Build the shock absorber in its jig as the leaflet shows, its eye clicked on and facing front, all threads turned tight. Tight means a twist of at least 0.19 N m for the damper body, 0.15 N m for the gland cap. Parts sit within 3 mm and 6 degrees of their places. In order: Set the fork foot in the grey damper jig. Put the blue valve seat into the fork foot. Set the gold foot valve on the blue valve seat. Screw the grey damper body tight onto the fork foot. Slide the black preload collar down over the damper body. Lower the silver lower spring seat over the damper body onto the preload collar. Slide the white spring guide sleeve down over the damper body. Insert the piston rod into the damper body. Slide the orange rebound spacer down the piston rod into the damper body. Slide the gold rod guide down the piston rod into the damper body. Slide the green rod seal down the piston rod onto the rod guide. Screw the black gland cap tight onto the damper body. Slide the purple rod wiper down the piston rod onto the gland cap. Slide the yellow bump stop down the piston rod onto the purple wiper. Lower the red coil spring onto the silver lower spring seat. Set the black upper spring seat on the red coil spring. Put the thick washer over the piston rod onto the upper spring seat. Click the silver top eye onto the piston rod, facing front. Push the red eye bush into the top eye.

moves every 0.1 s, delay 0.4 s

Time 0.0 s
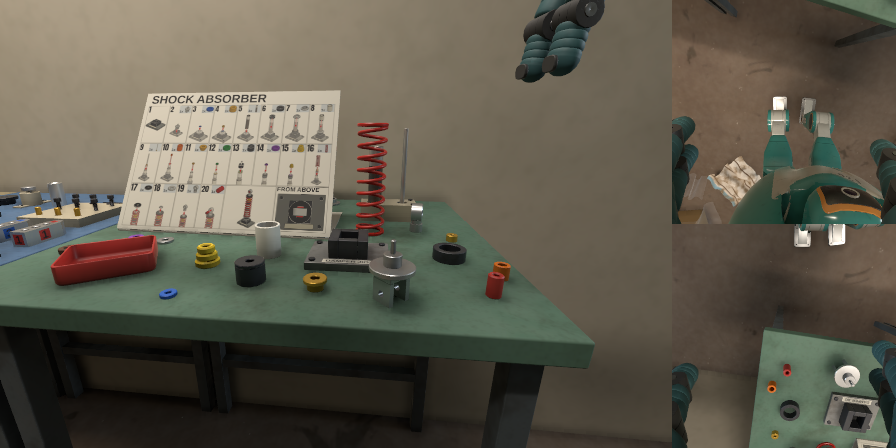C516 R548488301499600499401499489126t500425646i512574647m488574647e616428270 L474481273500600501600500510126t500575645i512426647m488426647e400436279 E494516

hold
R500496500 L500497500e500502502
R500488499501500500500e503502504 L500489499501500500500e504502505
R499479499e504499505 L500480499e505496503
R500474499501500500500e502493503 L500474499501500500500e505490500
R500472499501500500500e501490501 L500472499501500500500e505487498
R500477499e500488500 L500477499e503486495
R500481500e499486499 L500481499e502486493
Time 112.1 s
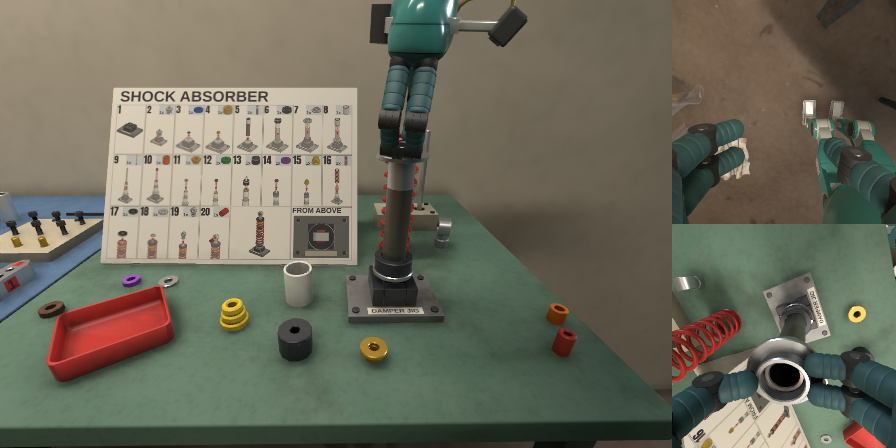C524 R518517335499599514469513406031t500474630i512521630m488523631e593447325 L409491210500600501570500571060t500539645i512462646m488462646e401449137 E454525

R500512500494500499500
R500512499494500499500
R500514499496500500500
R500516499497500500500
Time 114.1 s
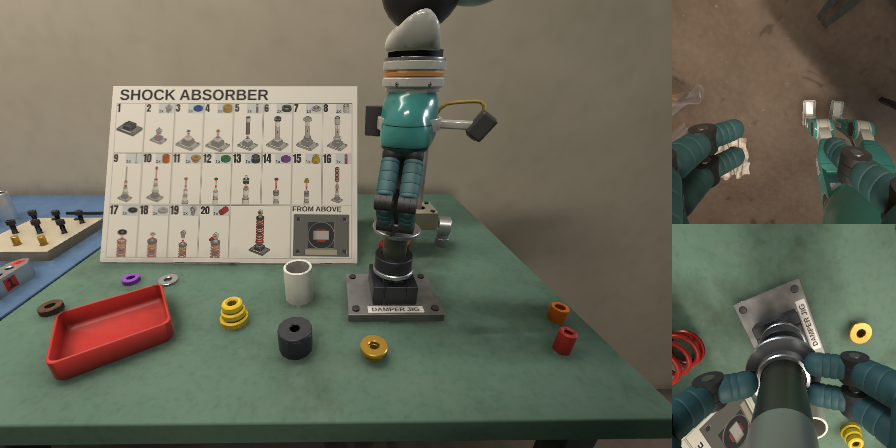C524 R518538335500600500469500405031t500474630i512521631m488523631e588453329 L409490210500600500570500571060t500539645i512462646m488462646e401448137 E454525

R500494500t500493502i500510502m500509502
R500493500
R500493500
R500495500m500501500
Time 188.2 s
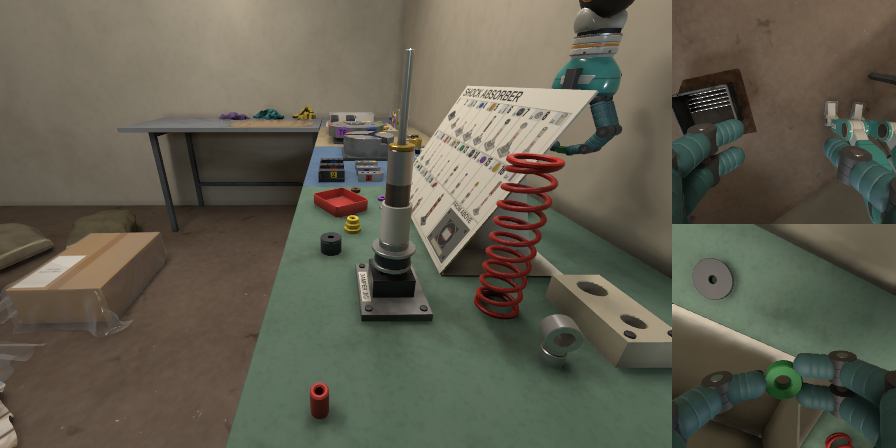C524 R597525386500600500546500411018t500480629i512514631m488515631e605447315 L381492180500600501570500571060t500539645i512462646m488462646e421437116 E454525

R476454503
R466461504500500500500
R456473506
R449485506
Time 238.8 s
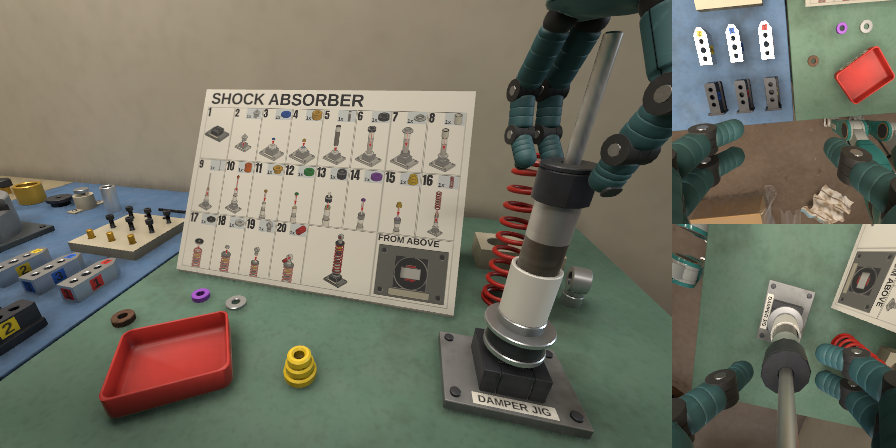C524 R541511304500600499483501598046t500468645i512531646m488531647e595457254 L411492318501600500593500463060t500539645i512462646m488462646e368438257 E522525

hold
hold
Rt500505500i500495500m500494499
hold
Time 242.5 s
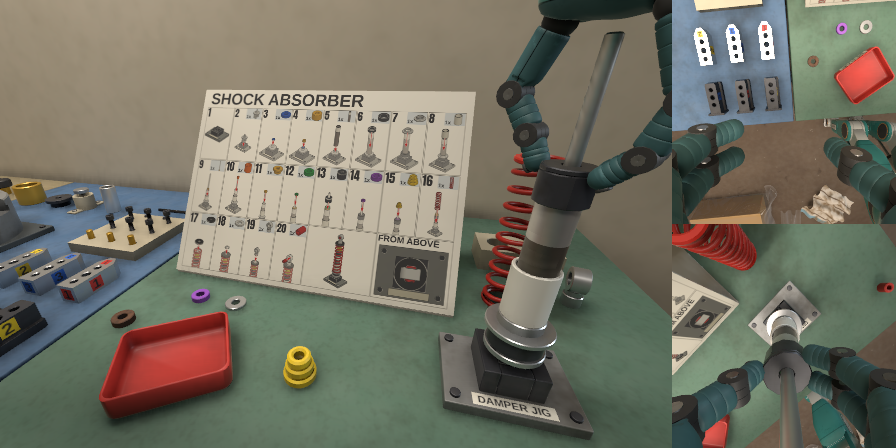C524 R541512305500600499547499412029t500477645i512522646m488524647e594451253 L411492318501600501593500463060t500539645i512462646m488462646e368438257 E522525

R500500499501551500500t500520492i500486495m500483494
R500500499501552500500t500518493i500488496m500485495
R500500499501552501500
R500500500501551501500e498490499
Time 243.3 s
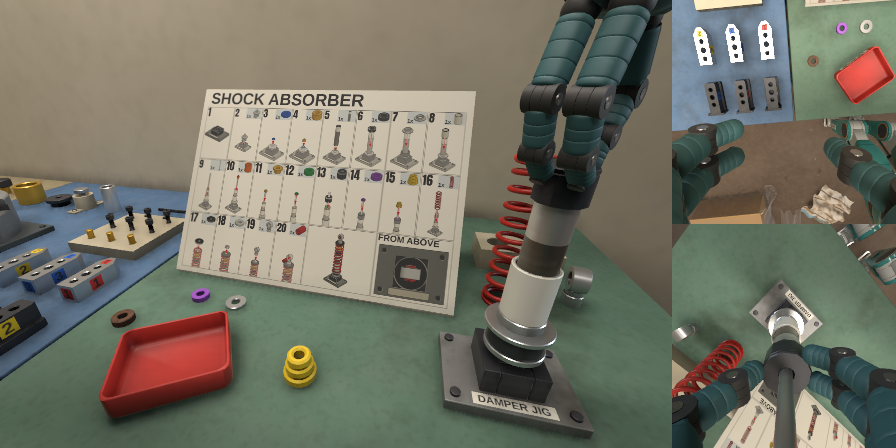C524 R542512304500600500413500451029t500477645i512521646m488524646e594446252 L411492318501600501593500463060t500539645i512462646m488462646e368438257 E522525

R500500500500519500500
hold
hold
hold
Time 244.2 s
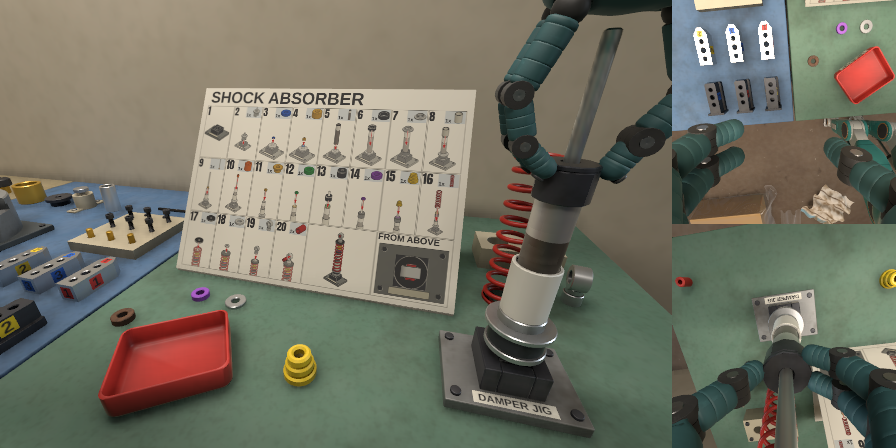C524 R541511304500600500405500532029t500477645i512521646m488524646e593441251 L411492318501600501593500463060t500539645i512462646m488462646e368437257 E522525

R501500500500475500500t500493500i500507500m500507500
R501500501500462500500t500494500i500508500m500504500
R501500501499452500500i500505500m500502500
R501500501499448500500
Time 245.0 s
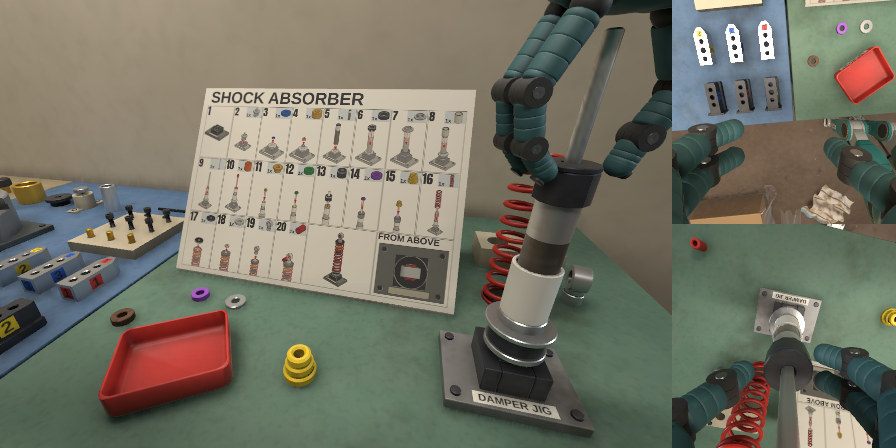C524 R542511304500600500401500488046t500468646i512531646m488531647e594443252 L411492318501600500593500463060t500539645i512462646m488462646e368437257 E522525

R499500501499447500500e499504501
R499500501499447500500
R498500502500448500500
R498502501499448500500
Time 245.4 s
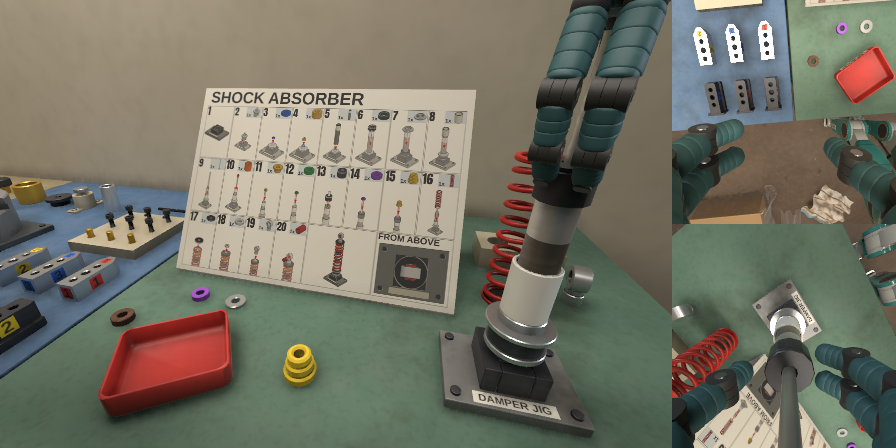C524 R542511305500600500431500428046t500468646i512531646m488531647e594447252 L411492318501600501593500463060t500539645i512462646m488462646e368437257 E522525

R499500501499448500500
R499500501500448500500
R498500500500448500500
R498500499500447499500
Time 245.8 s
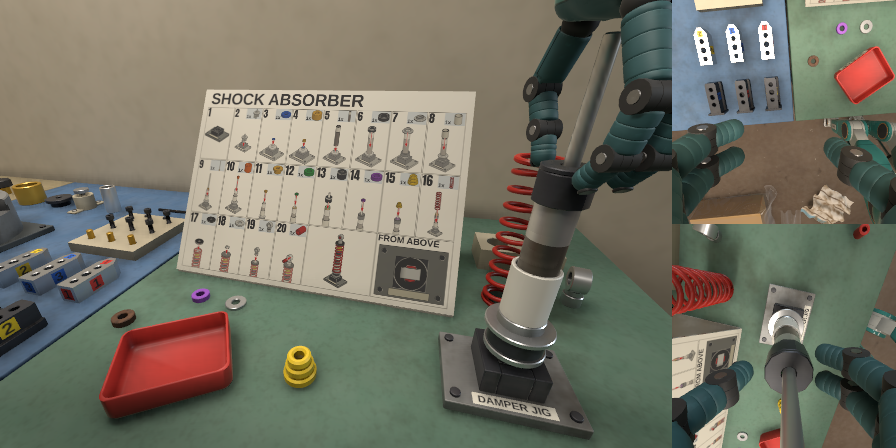C524 R542512305500600500513500401046t500468646i512531646m488531647e594450253 L411492318501600501593500463060t500539645i512462646m488462646e368438257 E522525

R498500499500447499500
R499500499499448500500
R499500499499448500500
R499500499499448500500
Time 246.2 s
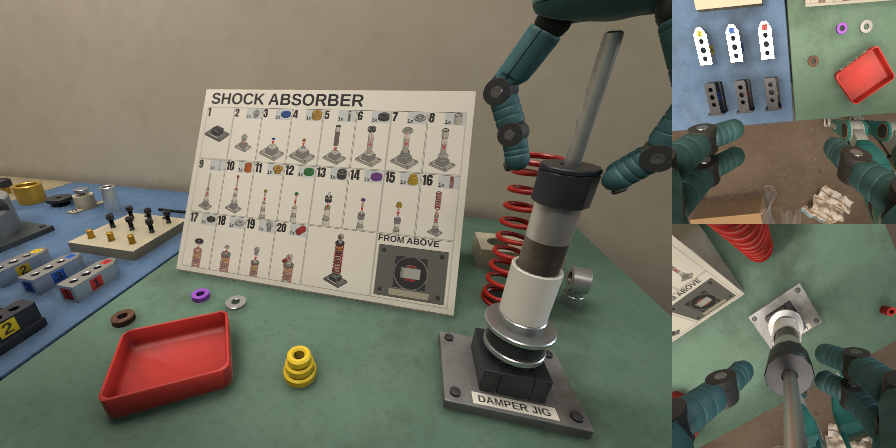C524 R541512306500600500579500439046t500468646i512531646m488531647e594453254 L411492318501600501593500463060t500539645i512462646m488462646e368438257 E522525

R499500499499448500500
R499500499499448500500
R500500498500447500500e501501500
R500500498500447500500
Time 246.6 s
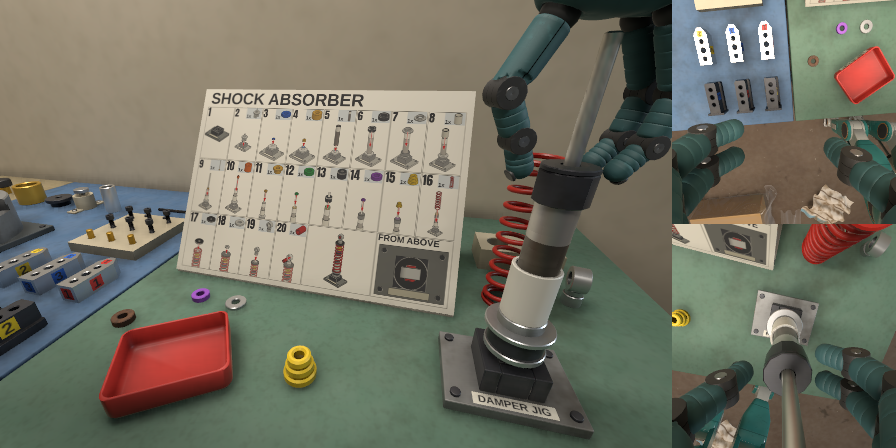C524 R540512305500600500599500513046t500468646i512531646m488531647e594455254 L411492318501600501593500463060t500539645i512462646m488462646e368438257 E522525

R501500499499448500500
R501500499499448500500
R501500499499449500500
R501500499500456500500
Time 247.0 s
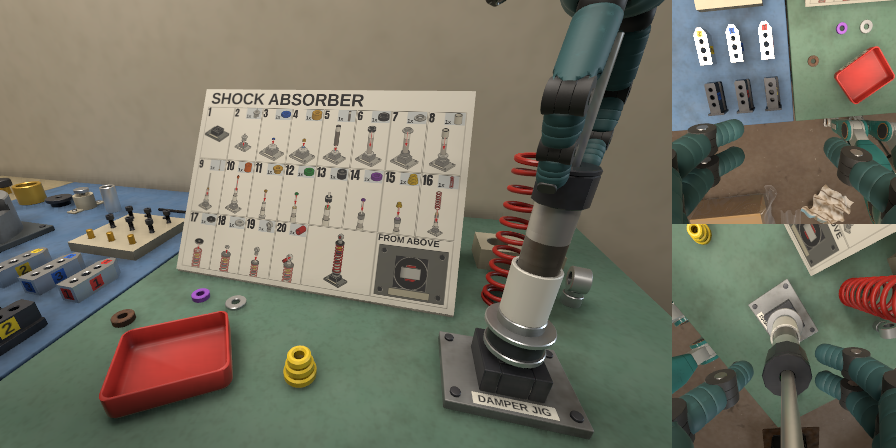C524 R540512305500600500560500580046t500468646i512531646m488531647e595456254 L411492318501600500593500463060t500539645i512462646m488462646e368438257 E522525

R500500499500466500500
R500500500500481499500
R500500500
hold
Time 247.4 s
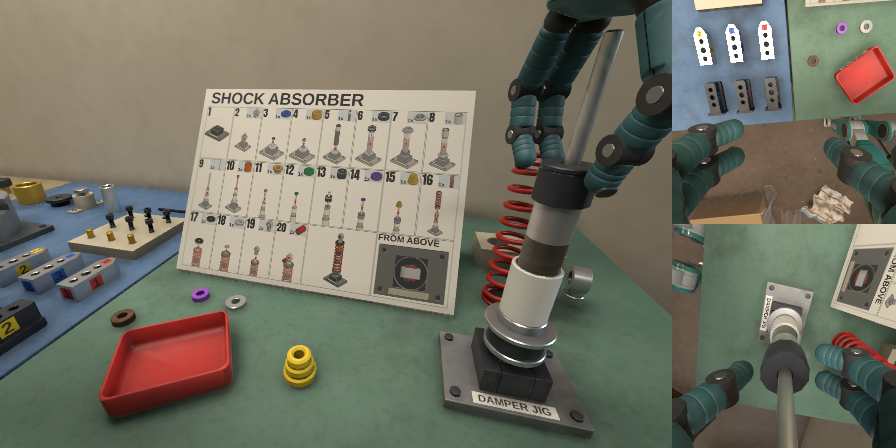C524 R541512304500600500487500599046t500468646i512531646m488531647e595458254 L411492318501600501593500463060t500539645i512462646m488462646e368438257 E522525

hold
R501500499500500501500t500505500i500496500m500495500
R502500499
Rt500505500i500496500m500495500
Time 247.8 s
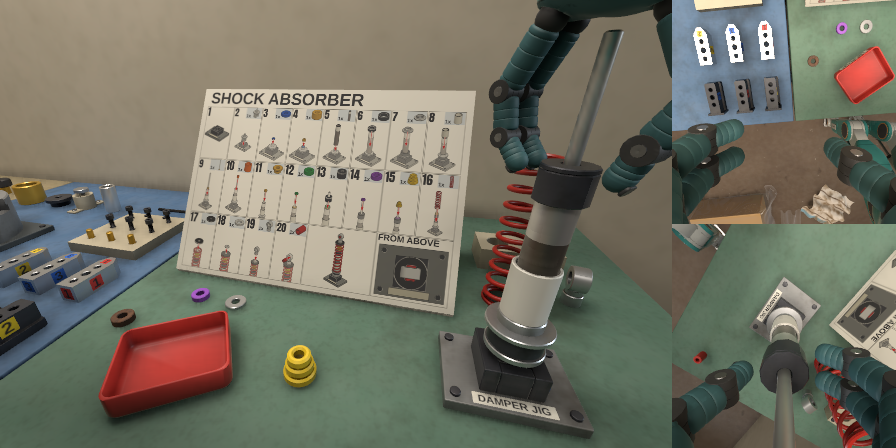C524 R541512304500600500456500590046t500468646i512531646m488531647e595459254 L411492318501600501593500463060t500539645i512462646m488462646e368438257 E522525

Rt500505500i500496500m500495500
Rt500505500i500496500m500495500
Rt500505500i500496500m500499500
R500500500500503500500t500501500i500496501
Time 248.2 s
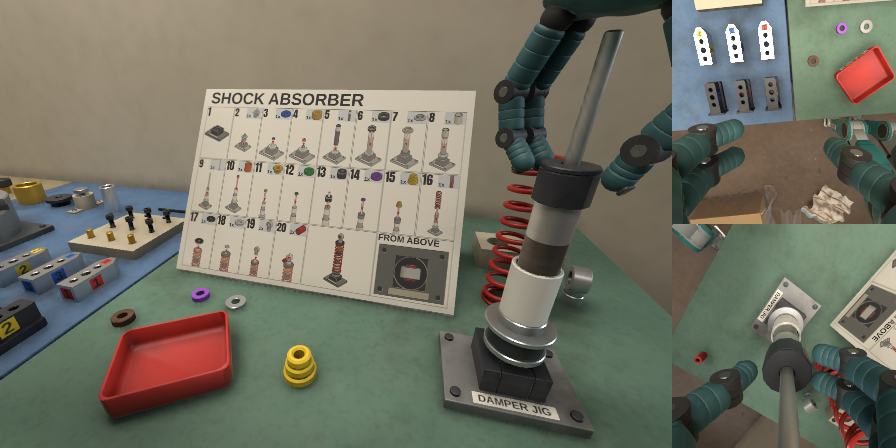C524 R541512304500600500456500590039t500472646i512528646m488528647e596459253 L411492318501600501593500463060t500539645i512462646m488462646e368438257 E522525

R500500500500513500500i500499501
R500501500500526500500t500513496i500492498m500488497
R500501500500538500500t500525490i500483494m500479494
R499500501500547500500t500529487i500479492m500476492e499494500
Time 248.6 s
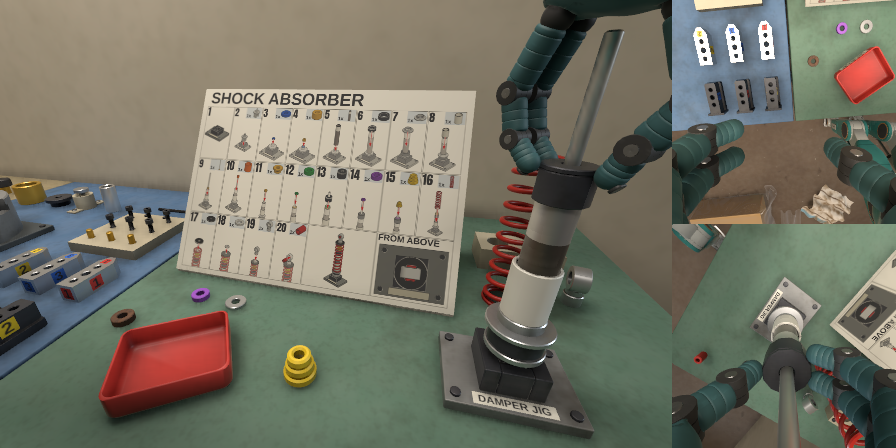C524 R541512304500600500457500590032t500476646i512525646m488526647e596459253 L411492318501600501593500463060t500539645i512462646m488462646e368438257 E522525

R499500501500551500500
R500500501500552500500t500528487i500479492m500476492
R500500501501551500500
R500500501501551500500
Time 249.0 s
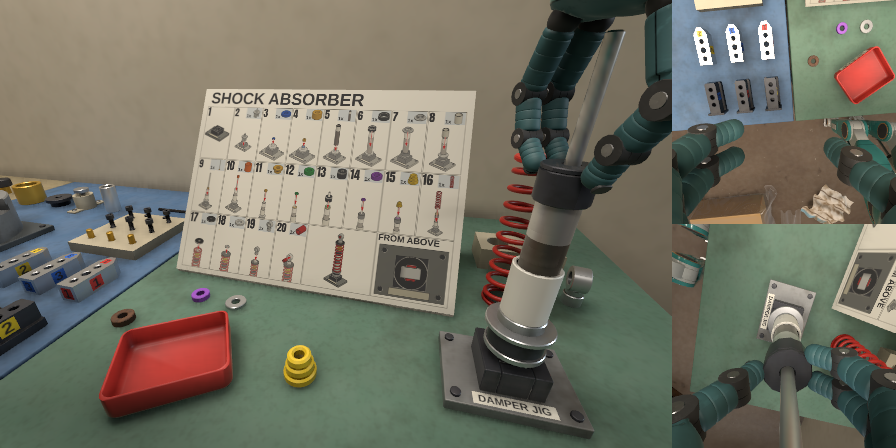C524 R541512304500600500500500600029t500478645i512523646m488525647e596458253 L411492318501600500593500463060t500539645i512462646m488462646e368438257 E522525

R500500501500552501500
R501500501500552501500t500529486i500478492m500476491e499493499
R501500501500551500500
R501500501501551500500t500533483i500475490m500472489
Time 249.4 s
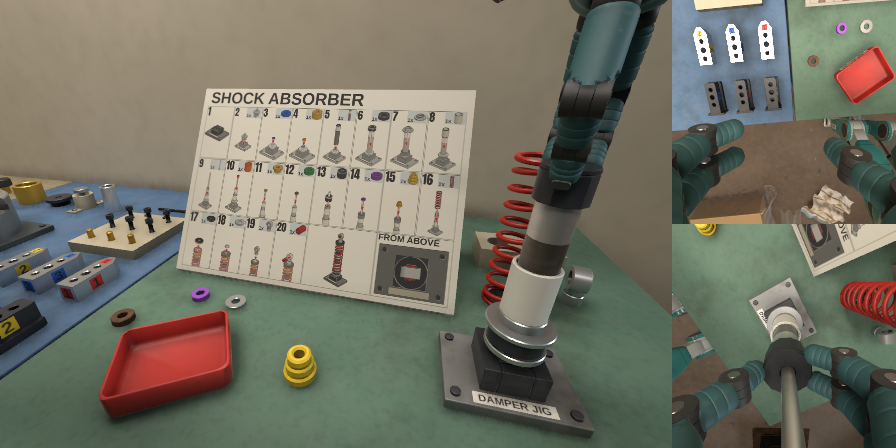C524 R541512304500600500570500572028t500478645i512523646m488524647e595456254 L411492318501600501593500463060t500539645i512462646m488462646e368437257 E522525

R501500501501552500500t500535482i500473489m500471488
R501500501500552500500t500536480i500471488m500469487
R501500501500551500500t500537479i500470487m500468486
R501500500500549500500
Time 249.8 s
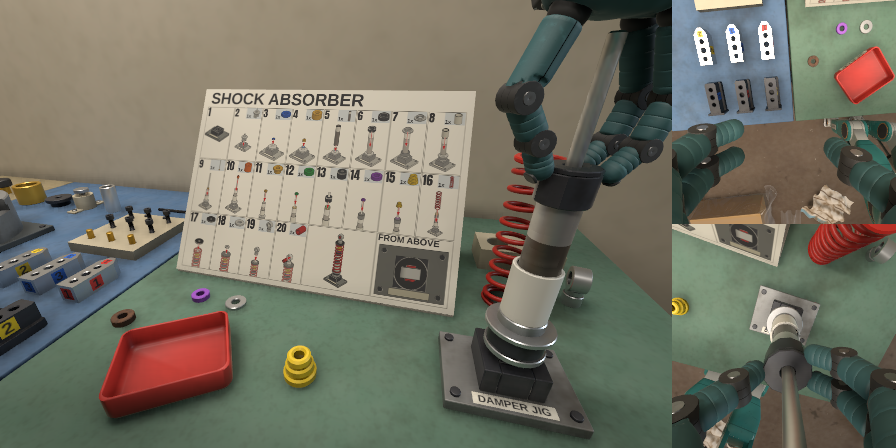C524 R541512304499600499600501502028t500478645i512523646m488524647e595454253 L411492318501600501593500463060t500539645i512462646m488462646e368438257 E522525

R501500500501537500500
R501500500501524500500e500494499
R501500500500517500500
R501500500500515500500
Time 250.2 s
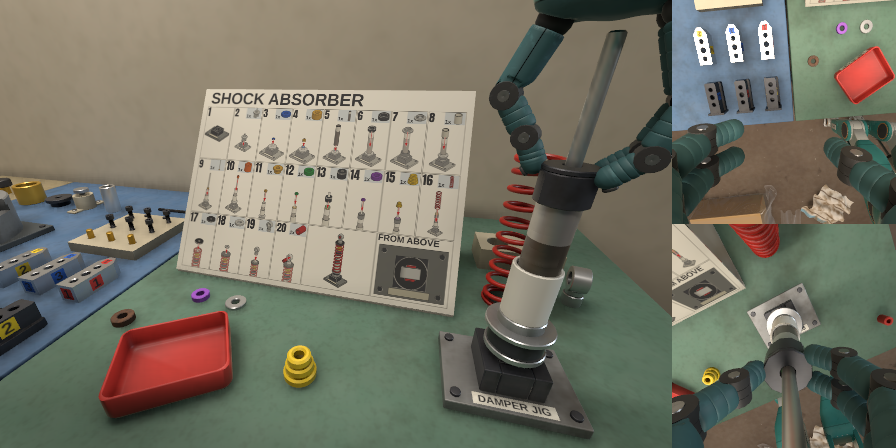C524 R541512305500600499574500432028t500479645i512523646m488524647e595453253 L411492318501600500593500463060t500539645i512462646m488462646e368438257 E522525

R501500500500515500500
R501500500500516500500
R500500500501516500500
R500500500501516500500
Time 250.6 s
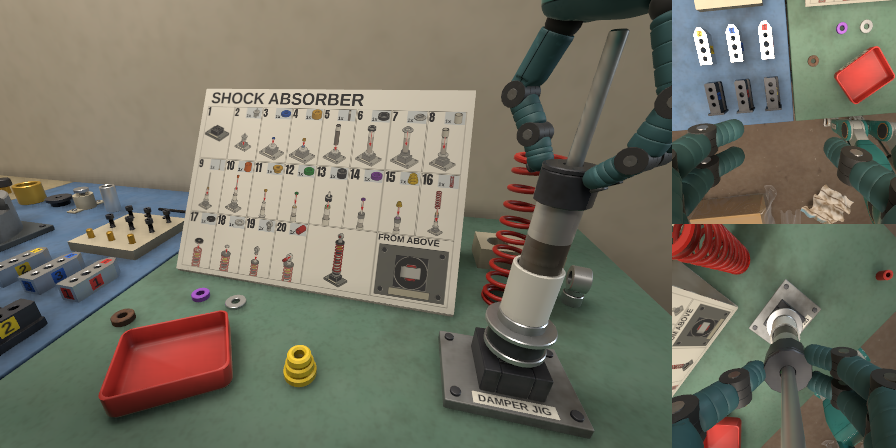C524 R541512305500600499544500410028t500479645i512523646m488524647e595450253 L411492318501600500593500463060t500539645i512462646m488462646e368437257 E522525

R501500499500516500500
R501500500500515500500
R500500500500515500500
R500500500501516500500
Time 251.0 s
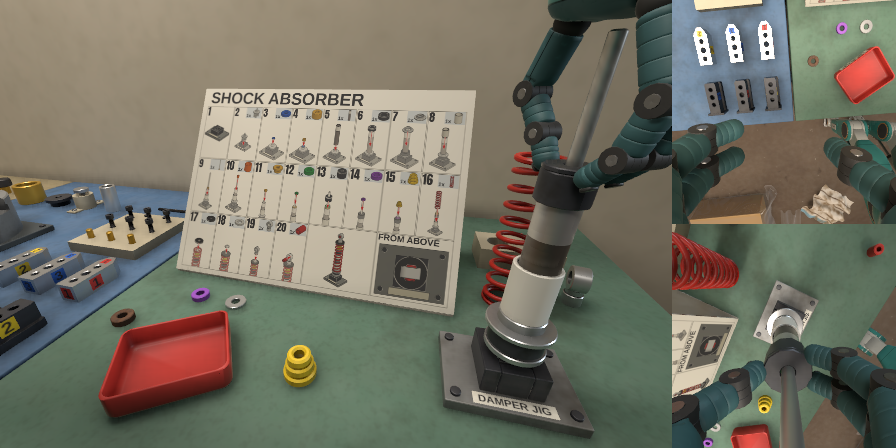C524 R542512305500600500522500402028t500479645i512523646m488524647e595450253 L411492318501600501593500463060t500539645i512462646m488462646e368437257 E522525

R500500499501516500500
R501500499500516500500
R500500500500515500500
R500500500501515500500
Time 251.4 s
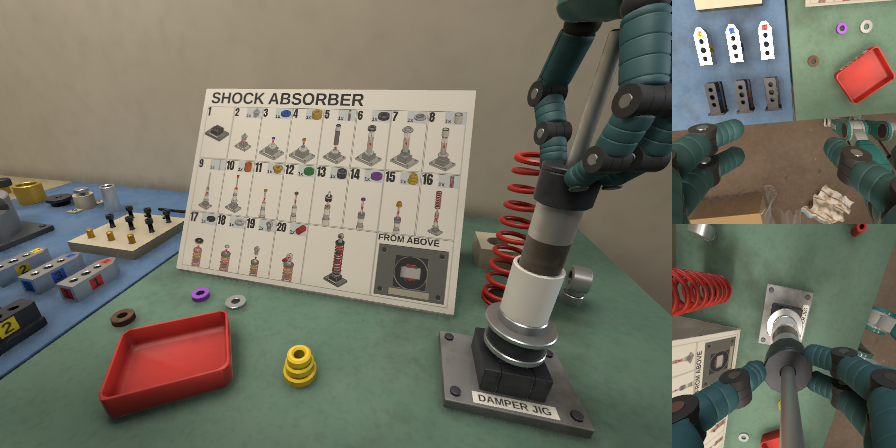C524 R542512305500600499498499400028t500479645i512523646m488524647e594449253 L411492318501600501593500463060t500539645i512462646m488462646e368437257 E522525

R500500500501516500500
R501500499500516500500
R501500499500516500500
R501500500500516499500e499494499
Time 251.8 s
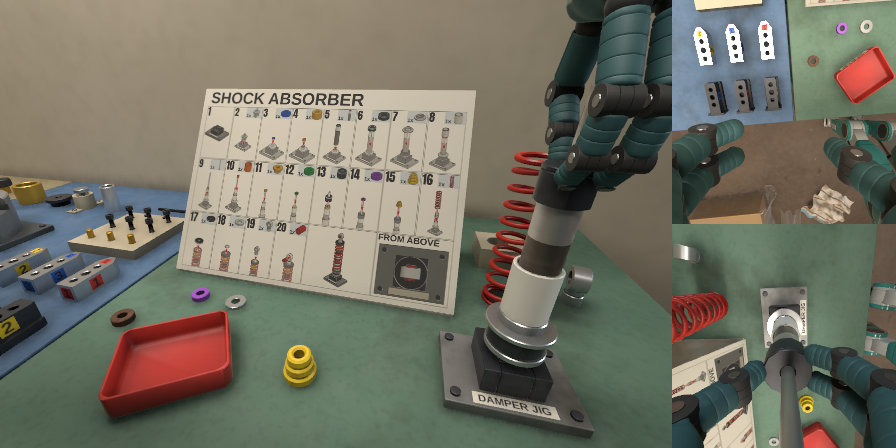C524 R542512305499600499474499403028t500479645i512523646m488524647e595449252 L411492318501600501593500463060t500539645i512462646m488462646e368437257 E522525

R501500500500516499500
R500500500501515500500
R501500500501511500500
R501500499500507500500
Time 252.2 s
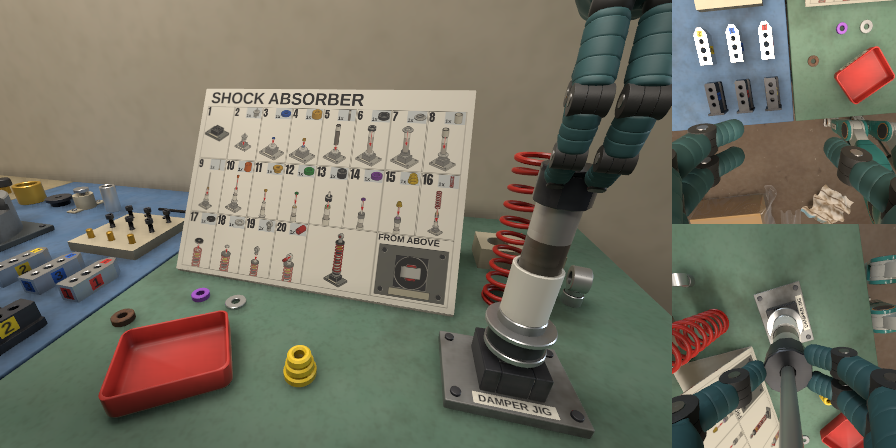C524 R542512304499600499452499412028t500479645i512523646m488524647e595448252 L411492318501600500593500463060t500539645i512462646m488462646e368437257 E522525

R501500500500506500500
R500500500500506499500
R500500500501506499500t500533483i500474489m500470488
R500500500501505500500t500536480i500472487m500467486
